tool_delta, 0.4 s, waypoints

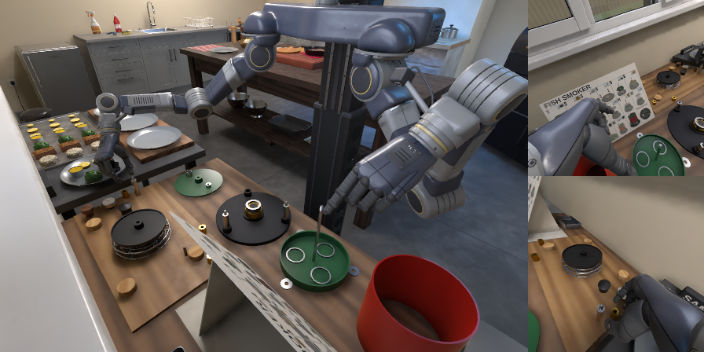R -454 497 740, 39 91 -12, -30 0 -95, 18, tips 15 24 124, 15 70 125, 7 44 74, -10 40 66, -21 39 60. L 155 299 378, -22 93 31, 82 0 58, 72, tips 15 12 123, 15 -106 124, 6 -44 75, -10 -40 66, -21 -39 60. Base. Camera 582, 0 56 83, 100 0 0

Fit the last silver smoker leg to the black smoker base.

R504499542500500500495t500505500i500496500m499500500r500500500l500500500 L500500500500500500499t500500500i500500500m500500500r500500500l500499500 B500500500
